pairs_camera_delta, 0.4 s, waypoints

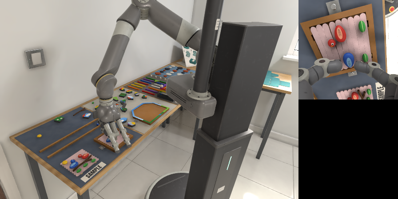R -189 175 912, -1 91 41, 64 32 -70, 22, tips 0 -24 158, 30 121 160, 0 22 161, -30 124 157. Base. Camera 1414, 4 -89 -45

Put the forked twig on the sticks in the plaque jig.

position x=-49 y=-53 z=+38 rotation rx=-0.2 ry=+4.5 rz=+2.4 grip=+1 thumb thumb_x=+0 thumb_y=-1 thumb_z=+0 index index_x=+0 index_y=+5 index_z=-5 middle middle_x=+0 middle_y=-1 middle_z=+0 ring ring_x=+0 ring_y=+0 ring_z=+0 | base forward=+0 left=+0 turn_left=+0.0
